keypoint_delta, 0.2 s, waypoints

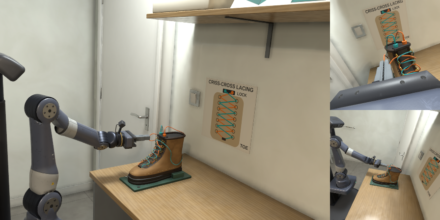R -59 451 1440, 90 1 43, 43 1 -90, 1. Base. Camera 642, 1 21 98, 100 -6 0

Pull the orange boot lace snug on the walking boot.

R500499517501498495497498503 B500500500
